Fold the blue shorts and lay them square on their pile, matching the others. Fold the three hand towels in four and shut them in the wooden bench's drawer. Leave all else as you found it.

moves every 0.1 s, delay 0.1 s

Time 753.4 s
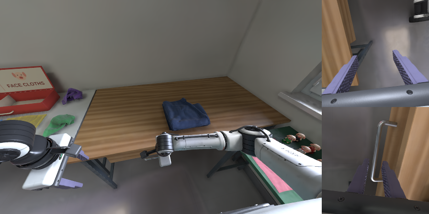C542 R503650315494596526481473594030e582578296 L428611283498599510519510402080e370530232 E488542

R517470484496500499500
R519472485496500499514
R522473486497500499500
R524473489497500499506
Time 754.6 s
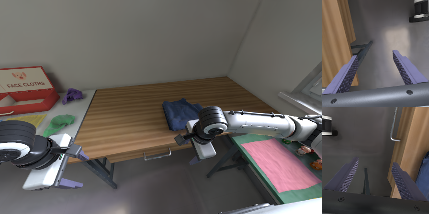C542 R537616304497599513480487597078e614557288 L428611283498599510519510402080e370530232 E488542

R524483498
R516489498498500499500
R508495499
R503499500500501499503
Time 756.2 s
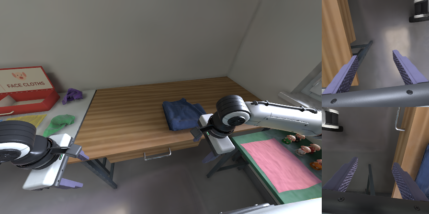C542 R545611303498599510481489598081e620552283 L428611283498599510519510402080e370530232 E488542

done
